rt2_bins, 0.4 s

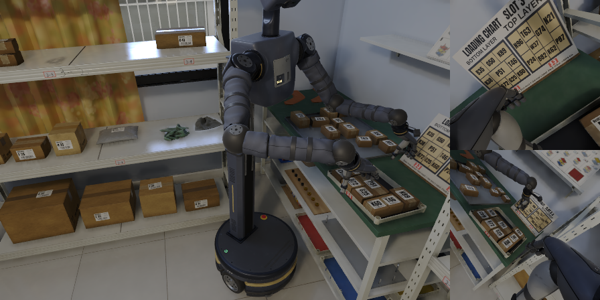R 559 -195 295, 3 13 -99, 23 96 14, 96, tips 15 -12 123, 21 106 124, 4 106 125, -13 107 122, -28 104 102. L 593 328 155, -7 -12 -99, -53 -84 14, 85, tips 15 3 124, 21 -97 125, 4 -96 125, -13 -97 122, -27 -95 107. Base. Camera 806 -1077 940, -60 61 -52, 73 68 -4

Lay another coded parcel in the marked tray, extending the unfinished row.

0 128 128 128 128 128 128 0 128 128 128 128 128 128 128 128 128 128 128 128 128 128 128 90 195 124 134 125 130 29 128 128 128 128 128 128 128 128 128 128 128 128 128 128 128 128 128 128
